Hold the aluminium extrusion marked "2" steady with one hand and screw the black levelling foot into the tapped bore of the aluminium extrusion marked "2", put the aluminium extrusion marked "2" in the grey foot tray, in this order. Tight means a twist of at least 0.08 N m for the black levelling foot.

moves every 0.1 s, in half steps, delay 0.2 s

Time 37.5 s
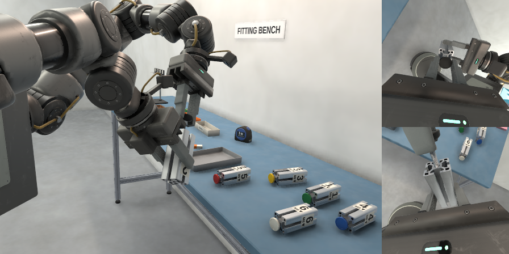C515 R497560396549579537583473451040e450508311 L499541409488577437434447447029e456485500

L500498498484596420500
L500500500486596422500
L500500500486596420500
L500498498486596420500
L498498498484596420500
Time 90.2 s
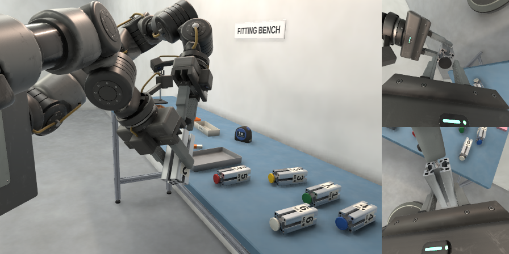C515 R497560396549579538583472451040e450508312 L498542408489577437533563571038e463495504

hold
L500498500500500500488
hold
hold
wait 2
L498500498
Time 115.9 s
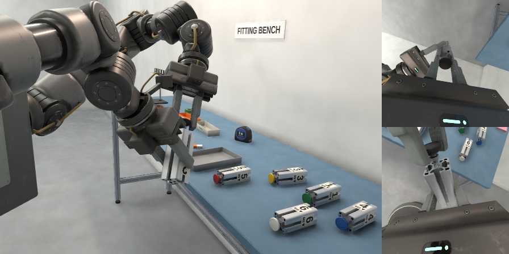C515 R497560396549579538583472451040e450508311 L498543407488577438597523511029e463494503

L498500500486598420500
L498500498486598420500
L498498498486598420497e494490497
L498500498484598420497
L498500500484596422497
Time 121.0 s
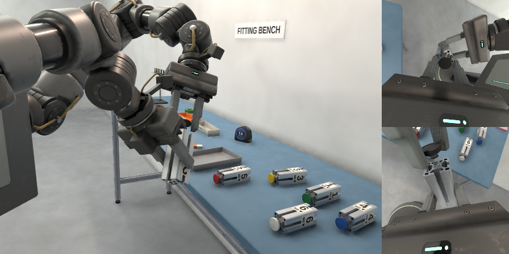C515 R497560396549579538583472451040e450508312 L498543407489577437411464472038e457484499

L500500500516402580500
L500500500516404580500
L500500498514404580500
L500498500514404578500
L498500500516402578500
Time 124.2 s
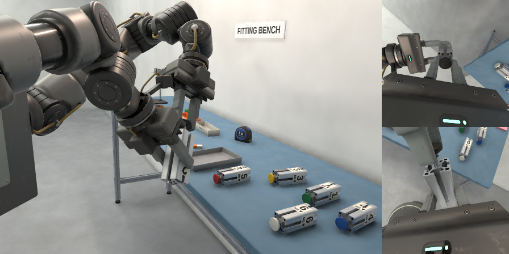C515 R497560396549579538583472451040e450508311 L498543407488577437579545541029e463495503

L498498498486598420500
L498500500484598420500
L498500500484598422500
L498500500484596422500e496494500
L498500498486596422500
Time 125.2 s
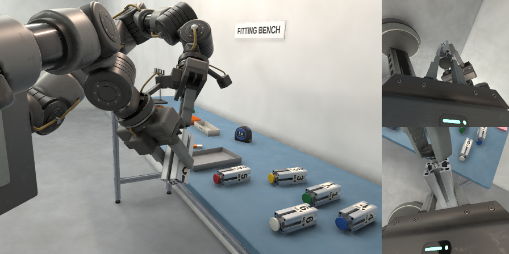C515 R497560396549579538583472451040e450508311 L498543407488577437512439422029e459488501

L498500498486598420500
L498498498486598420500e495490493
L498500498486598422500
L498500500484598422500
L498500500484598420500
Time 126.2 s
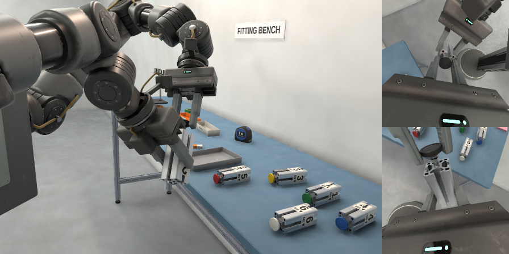C515 R497560396549579538583472451040e450508312 L498543407489577437408516536029e455482498

L498500500486598420500
L498500500489580436500
L500500498494544465500
hold
L500500500
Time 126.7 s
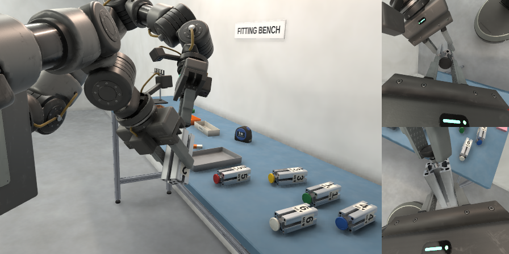C515 R497560396549579538583472451040e450508311 L498543407489577437483561578029e453478495

L498500500500500500500
L498498500500500500515
L498500500500500500509
hold
hold
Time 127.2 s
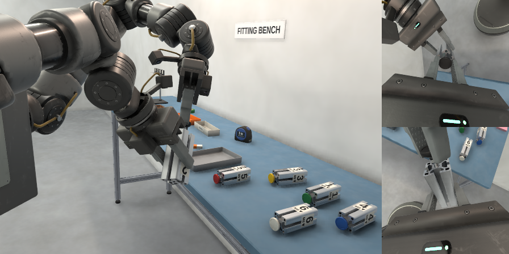C515 R497560396549579538583472451040e450508311 L498543407488577437492562578030e453478495

L500498500502494504500
L500498500505464529500
L500498498510430557500
L500500498512408576500
L500500500514404578500
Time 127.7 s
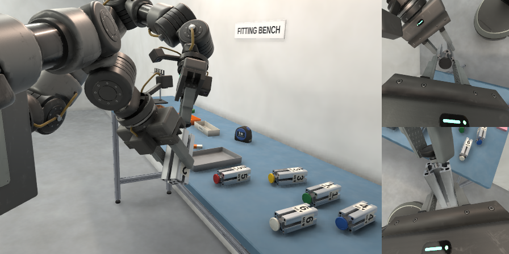C515 R497560396549579538583472451040e450508312 L498543407488577437474559577038e453478495

L498500500514404578500
L498500500516404580500
L498500500516402580500
L500498500514402578500
L500500500514402578500e511522513
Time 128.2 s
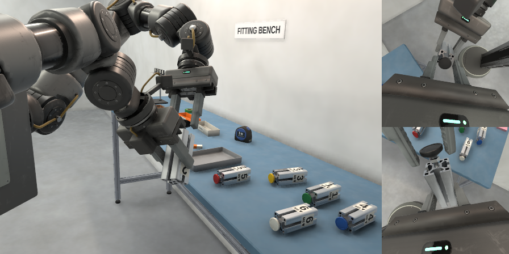C515 R497560396549579538583472451040e450508311 L498543407488577437404508528038e455481498

L500500500514402580500
L500500500516402580500
L498498498514404580500
L498498498514404580500
L498500500514402580500
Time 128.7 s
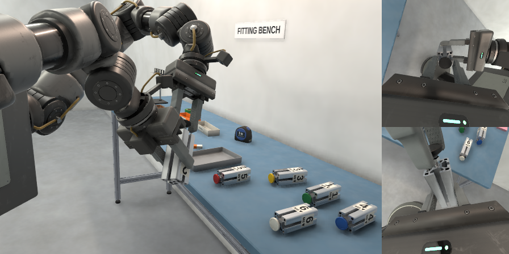C515 R497560397549579538583472451040e450508312 L498543407488577437429449451038e458486500

L500500500516404578500
L500500500516402578500
L500498500516402580500
L498500500514404580500
L498500500514402580500
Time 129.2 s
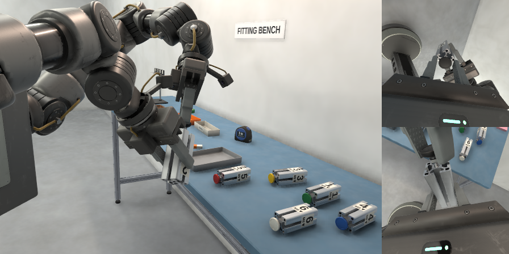C515 R497560396549579538583472451040e450508312 L498543407489577437525441423038e459489501

L500500500514402580500e512518505
L500500500516402580500
L500500498516404580500
L498498498514404578500
L498500500514402580500
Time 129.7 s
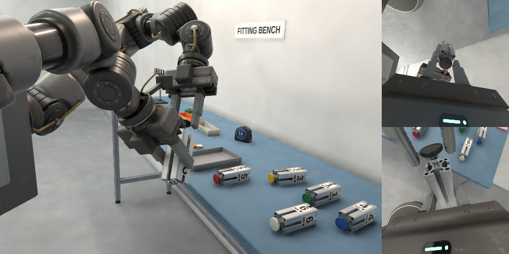C515 R497560396549579538583472451040e450508312 L498543407488577437596492472038e462492503

L498498500514402580500
L500500500516404580500
L500498500514404580500
L500500500514408574500e510516503
L500500500509438549500
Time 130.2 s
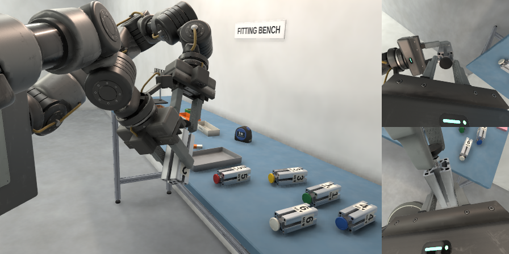C515 R497560397549579538583472451040e450508312 L498543407488577437571551549038e463494503

L498500500504472523500
hold
L498498498500500500500
hold
hold
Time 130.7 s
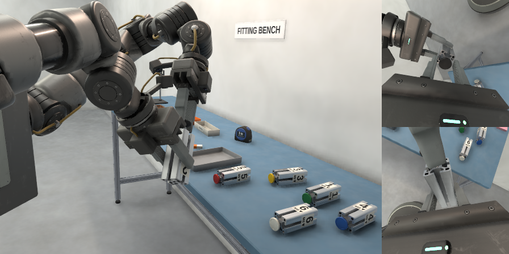C515 R497560396549579538583472451040e450508312 L498543407488577437532563571038e464497504

L500500500500500500488
hold
hold
hold
hold
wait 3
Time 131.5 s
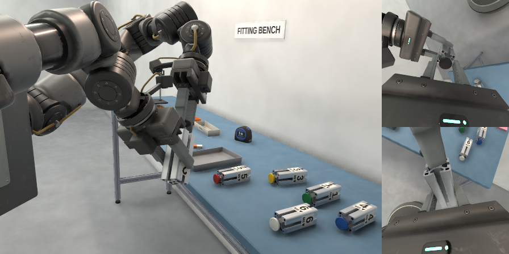C515 R497560396549579538583472451040e450508312 L498543407488577437532563571031e464497503

L498498500498520484500
L498498500493554457497
L498500498487584432497
L498500498486596422500
L500500500486596420500
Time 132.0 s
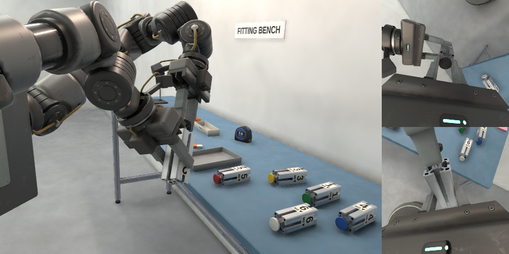C515 R497559396549579538583472451040e450508311 L498543407488577437557557559029e464496503

L500498500486598420500
L498500500484598420500
L498500500484598420500
L498500498484598420500e496492498
L498500498486598420500
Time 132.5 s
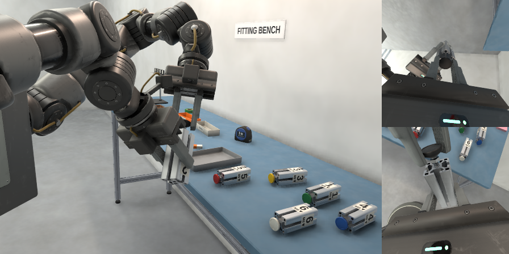C515 R497560396549579538583472451040e450508311 L498543407489577437599504486029e462493502

L498498498486598420500
L498500500486596420500
L498500500484596422500
L498500500484596422500
L498498500486598422500
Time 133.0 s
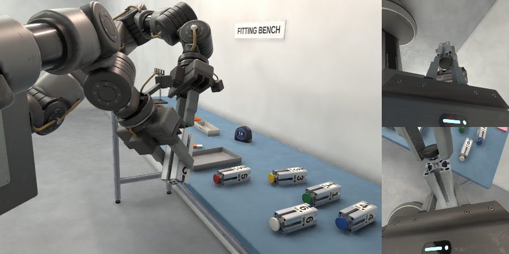C515 R497560396549579538583472451040e450508311 L498543407489577438542447427029e460490502

L498498498486598420500e492490495
L498500498484598420500
L498500498484598420500
L498500500484598422500
L498500500484598422500
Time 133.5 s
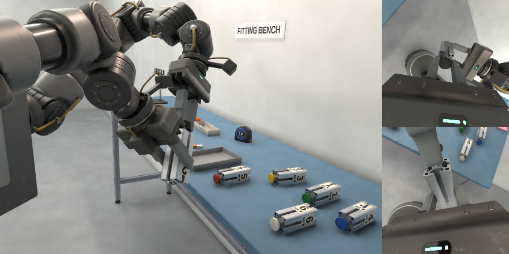C515 R497560396549579538583472451040e450508311 L498543407489577438443443440029e459487500

L498500500484598420500
L498500500484598420500
L498500500486598420500
L498500500486598422500
L498500500486598422500
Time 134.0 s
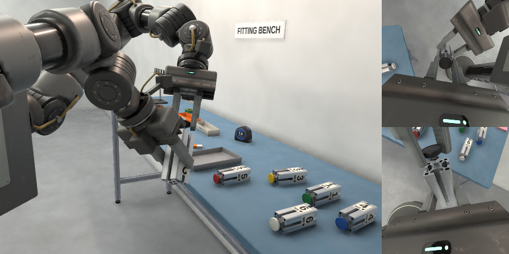C515 R497560396549579537583472451040e450508312 L498543407489577437401497514029e456483499

L498500498486598422500
L498500500486598420500
L500500500486598420500
L500500500489578436500e497492494
L500500500494544463500
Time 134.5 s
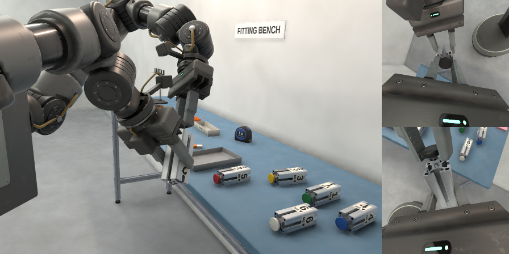C515 R497560396549579538583472451040e450508311 L498543407489577437458553573029e454479496

hold
L498500500500502498500
hold
L498498498500500500509
hold
hold
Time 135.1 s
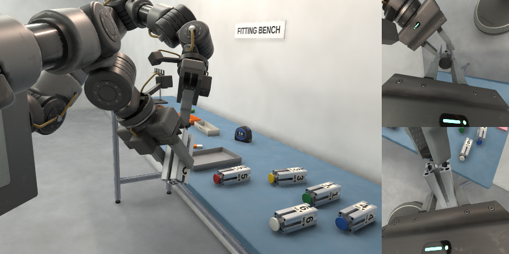C515 R497560396549579538583472451040e450508311 L498543407489577437492562578029e453478495

L500500500
L500500500501494506500
L500500500505464529500
L500500500510430557500
L500500500514410574500
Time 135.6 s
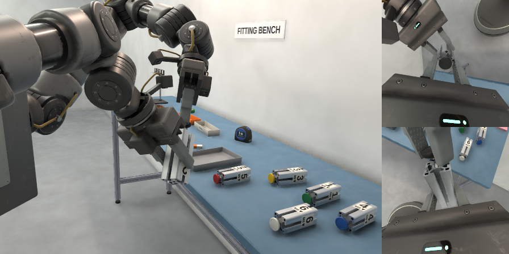C515 R497560396549579538583472451040e450508312 L498543407488577437488562578038e453478495

L500498500514404578500
L500500500514404578500
L498500500514402580500
L498500500514402580500
L500500500516402580500
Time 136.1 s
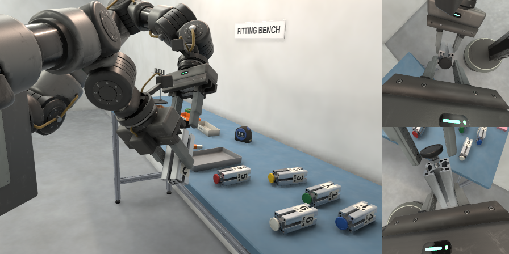C515 R497560396549579538583472451040e450508312 L498543407488577437412522543038e455481497

L500500500516402580500
L500500500516402580500
L500498500514402578500
L498498500514402578500
L498500500514402580500
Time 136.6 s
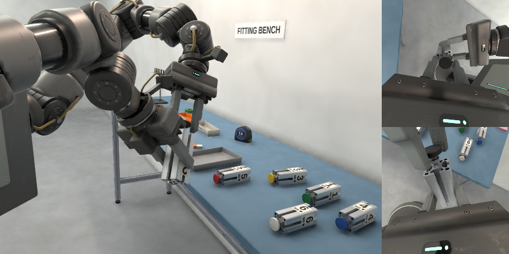C515 R497560396549579538583472451040e450508312 L498543407488577438416459465038e457485499

L498500498514402580500e513520507
L500500498514404580500
L500498500516402580500
L500500500516402580500
L498498500516402580500
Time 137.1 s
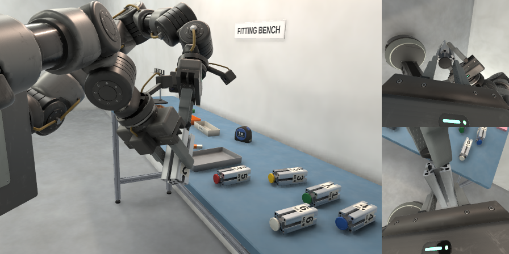C515 R497560396549579538583472451040e450508312 L498543407488577437504437422038e459489501

L498500498514404578500
L500500500514404580500
L500500500514402580500
L500500500514402580500
L500500500516402580500
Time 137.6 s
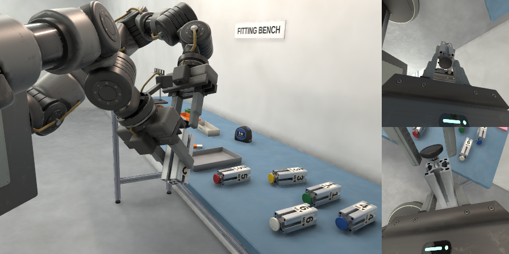C515 R497560396549579538583472451040e450508312 L498543407488577437588479457038e461491502

L500500500516404580500e512516503
L500498500514404578500
L500500500514402578500
L500500500514402580500
L498500498514410576500
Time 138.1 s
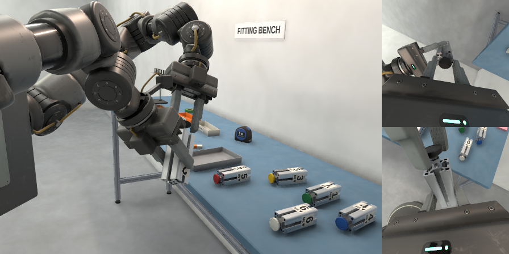C515 R497560396549579538583472451040e450508312 L498543407488577437584541535038e463495503

L498498498509440551500
L500498498506472523500
L500500500
hold
hold
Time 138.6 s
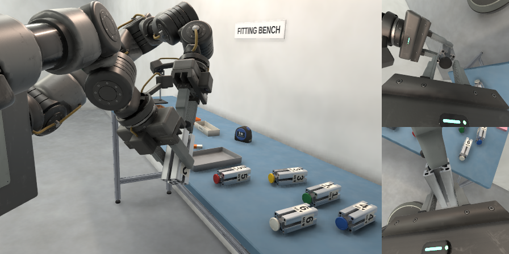C515 R497560396549579538583472451040e450508312 L498543407488577437532563571038e465496503

hold
L500498500498500500488
hold
L498500500500500500500
L498500500
L498500500501506494500
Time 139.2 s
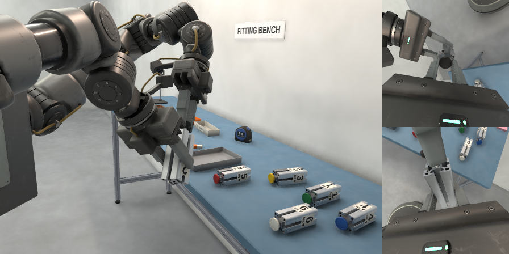C515 R497560396549579538583472451040e450508312 L498543407488577437533563571029e464496503

L498500500495536471497
L498500500490570443497
L500500500486592426497
L500500500486596420497e496492498
L500500500486596420497
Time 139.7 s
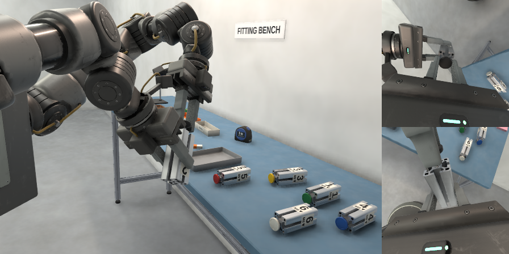C515 R497560397549579538583472451040e450508312 L498543407488577437565554554029e464495503

L500500500486598420500
L500500500486596420500
L500500500486596420497
L498500500486598420500
L500500500486596420497
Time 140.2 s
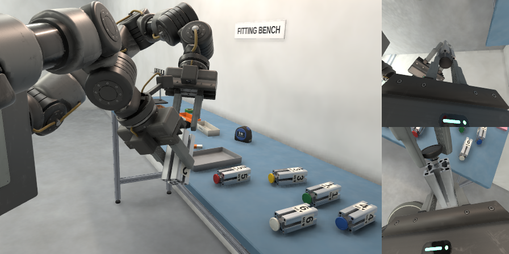C515 R497560396549579537583472451040e450508312 L498543407488577437598497478029e463493502

L500500500484596420497
L500500500484598420500e494492499
L500500500484596420500
L500500498484596420500
L500500498484596420500
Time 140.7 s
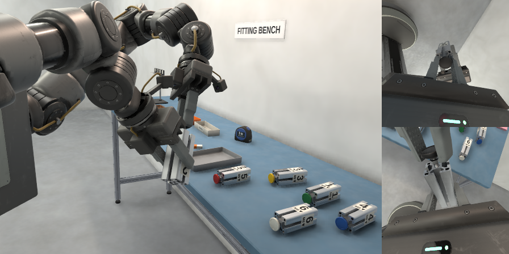C515 R497560396549579537583472451040e450508312 L498543407488577437532443424029e460490501

L500498498484596420500
L500498500484598420500
L500498500484598420500
L500500500484596420500
L498500498484596420500
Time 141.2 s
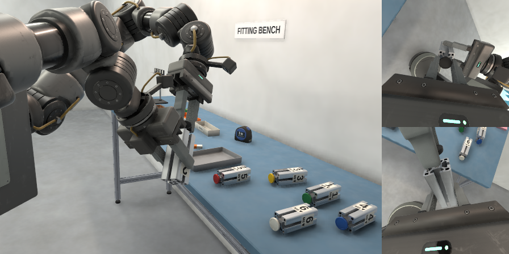C515 R497560396549579537583473451040e450508312 L498543407488577437435446446029e459486500

L498500498484598420500e495490493
L498498498486598420500
L500500498486598420500
L500500498486598422500
L498500498486596422500
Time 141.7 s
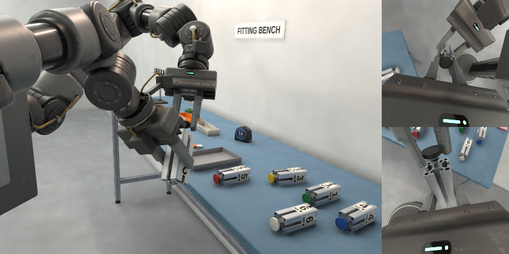C515 R497560396549579538583473451040e450508311 L498543407489577437402503522029e456483498

L498500500484598420500
L498500500484598420500
L498500500486592426500
L500500498491562449500
hold
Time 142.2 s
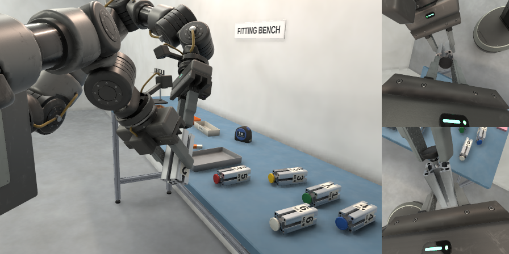C515 R497560396549579538583472451040e450508311 L498544407488577437467557575029e454479496

hold
L498500500500500500500
hold
hold
L498500500500500500509
hold
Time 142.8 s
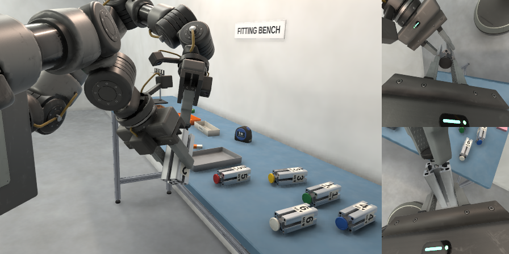C515 R497560396549579538583472451040e450508311 L498544407488577437492562578029e453478494

hold
hold
hold
hold
L500498498502482514500
L500498498508450541500
